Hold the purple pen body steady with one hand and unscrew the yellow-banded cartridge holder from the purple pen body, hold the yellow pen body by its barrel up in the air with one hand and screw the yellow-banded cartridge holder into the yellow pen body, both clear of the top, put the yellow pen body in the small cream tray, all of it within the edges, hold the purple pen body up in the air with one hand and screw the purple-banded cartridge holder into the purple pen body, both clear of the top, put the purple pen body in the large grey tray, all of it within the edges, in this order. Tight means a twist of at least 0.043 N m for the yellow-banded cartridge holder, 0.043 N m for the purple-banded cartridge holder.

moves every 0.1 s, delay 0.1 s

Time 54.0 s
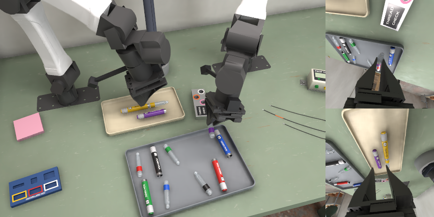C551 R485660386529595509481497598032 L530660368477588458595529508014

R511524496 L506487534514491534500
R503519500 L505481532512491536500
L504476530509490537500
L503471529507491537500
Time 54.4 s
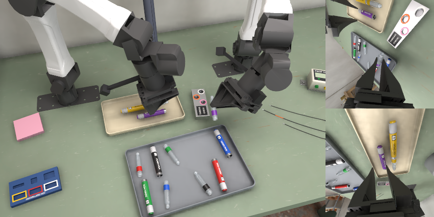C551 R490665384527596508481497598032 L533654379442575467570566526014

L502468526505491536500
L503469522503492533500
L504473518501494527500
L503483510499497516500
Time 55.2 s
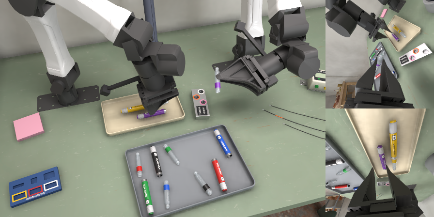C551 R490665384527596508481497598032 L534640390416537461522590537014

R498514504500500502500
R498521508500499503500
R498523508
R500519504
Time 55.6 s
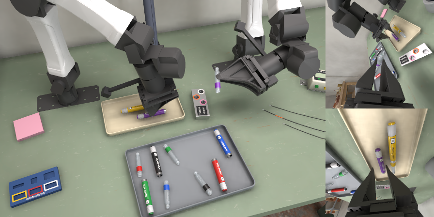C551 R490670386525596509480496598032 L534640390416537461522590537014

R501515502
R501513501
R500511500
R498510500
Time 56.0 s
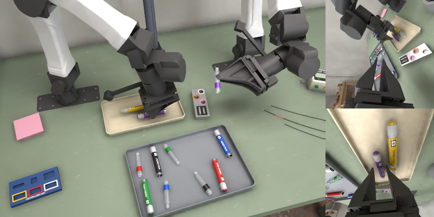C551 R490674387525596509480496598032 L534640390416537461522590537014

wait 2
R499505500
hold
R499505500499500501468
hold
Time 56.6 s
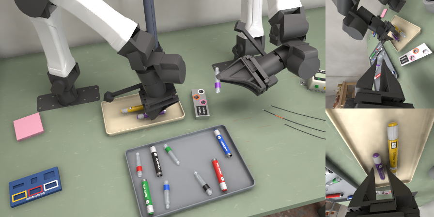C551 R490675387525596509480496598032 L534640390416537461522590537014

hold
hold
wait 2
R499482497499500500500
R502461493499499497500
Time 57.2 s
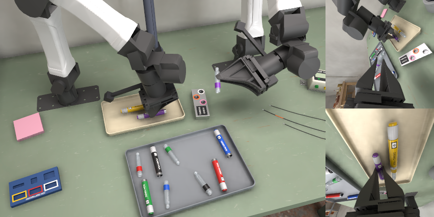C551 R490675387525596509479496598014 L534640390416537461522590537014

R523453489500496487500
R545461485501493476500
R552480482501490473500
R552494481500487472500
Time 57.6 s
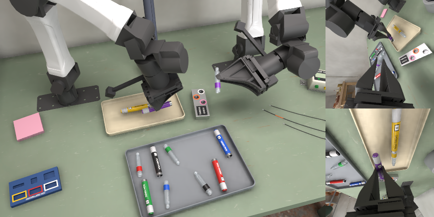C551 R497663384536593512475498597014 L534640390416537461522590537014

R554498478497486470500
R552499476495486470500
R546499476492485471500
R541499476490485471500
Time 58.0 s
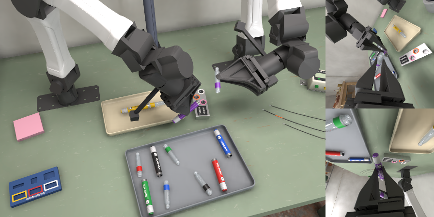C551 R515660377564575517462512592014 L534640390416537461522590537014

R534499477487485471500
R528498478485485471500
R520497481483486472500
R513496484482487472500
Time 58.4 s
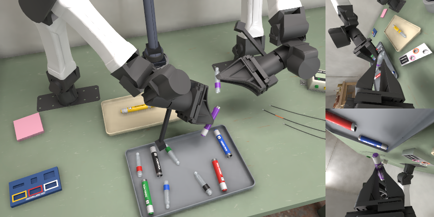C551 R532657366587544523456547577014 L534640390416537461522590537014

R504495490481487474500
R498493496481488476500
R497487507484492482500
R498484515489496489500
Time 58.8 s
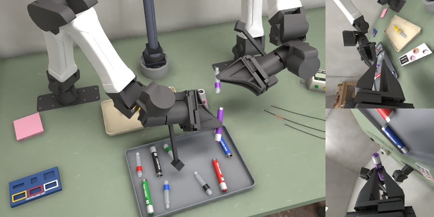C551 R536654362593520529466575557014 L534640390416537461522590537014

R498488512
hold
hold
hold
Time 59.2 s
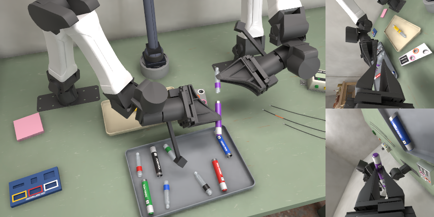C551 R536651365594513532473584547014 L534640390416537461522590537014

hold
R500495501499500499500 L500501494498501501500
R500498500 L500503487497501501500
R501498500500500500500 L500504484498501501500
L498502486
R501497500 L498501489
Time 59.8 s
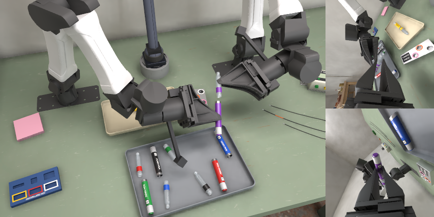C551 R536651365594513532472584547014 L535641387415536461522591535014

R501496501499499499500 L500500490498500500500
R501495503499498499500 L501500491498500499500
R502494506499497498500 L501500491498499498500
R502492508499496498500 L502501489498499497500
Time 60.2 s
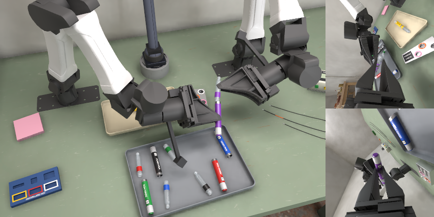C551 R535651365594513532472584547014 L534643384415536461522591535014

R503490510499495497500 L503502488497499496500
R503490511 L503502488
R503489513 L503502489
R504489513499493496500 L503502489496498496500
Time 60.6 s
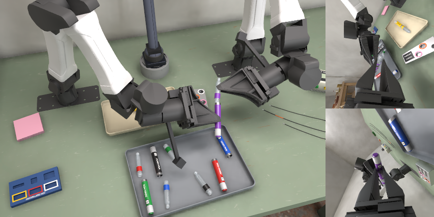C551 R535651365594513532472583548014 L534643384415536462522590537014

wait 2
R504489515
R503490515499493497500
R502494513500494498500 L504502491497498496500
R501498512501494499500 L505501492497498497500
R501499512501494500500 L506500491
L507499490
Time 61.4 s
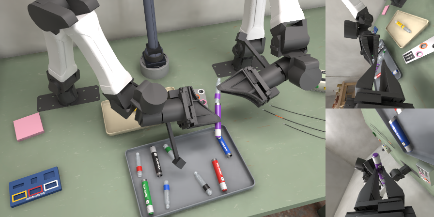C551 R535651364594513531472583548014 L534643383415536461521590537014

L508499486497496497500
R501497512 L509499483496495496500
R502494513500494498500 L505502488495495495500
R503491513499493497500 L501506493
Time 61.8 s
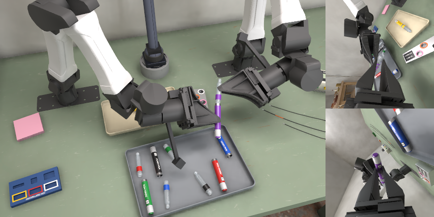C551 R535651364594514531472583548014 L535643382415536461521590539014

R503492514 L501507495495496495500
R503492514
L502507495
hold
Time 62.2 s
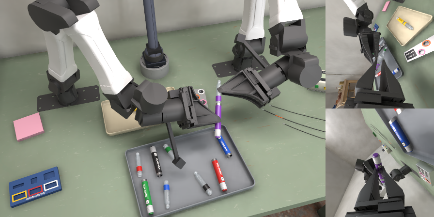C551 R535651364594514531472583548014 L535643382417536458522591536014

hold
L503505495
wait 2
R503491513499493497500 L506517501502502483500
R503492512499494497500 L509526506504507470500
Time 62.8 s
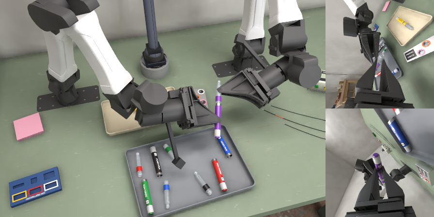C551 R535651364594514531472583548014 L534643382417536458521591536014

L512523501503510462500
R503487506498496496500 L514517494502511459500
R502486503498497496500 L515512491501511457500
R502486502498498496500 L516508491499512456500
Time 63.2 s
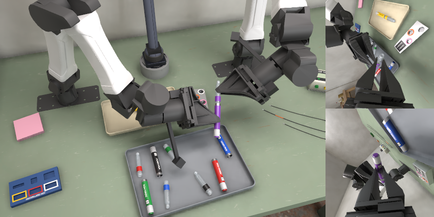C551 R535653365593516532470582549014 L535646382432567471561574527014

R502486501 L516504492499511457500
R502487498497499496500 L515502493499511458500
R502488499498500496500 L515500494498511458500
R501490498498500497500 L512499495497512458500
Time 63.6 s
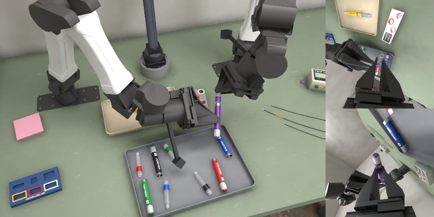C551 R535653365594516531470582549014 L535645381465591480593537508014

R500491497 L502498495496515458500
L493497494495517461500
L493497494496512474500
hold
